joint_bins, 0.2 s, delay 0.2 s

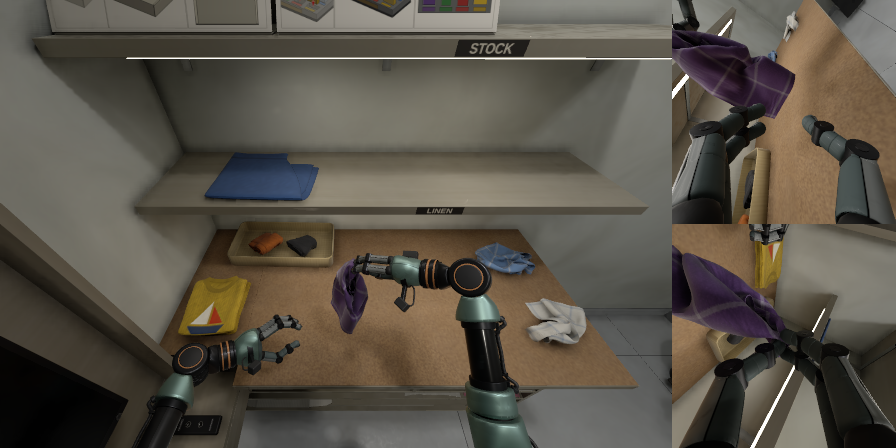R joints 6 3 116 61 -81 -73, 514 -54 1139, 40 84 -37, -21 48 85, 0, tips 0 -7 146, 12 4 146, -12 2 147. L joints -13 14 96 90 -63 -65, 434 111 955, 41 -87 -28, -49 5 -87, 40, tips 0 29 145, 12 -28 147, -12 -28 146. Torso joints 850. Base. Head 0 42. Camera 136 0 1619, 74 0 -67, 0 -100 0

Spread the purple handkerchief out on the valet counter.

132 131 126 133 122 110 0 128 128 128 128 128 128 128 128 128 130 128 125 129 125 145 81 128 128 128 128 128 128 128 128 128 128 128 128 128 128 128
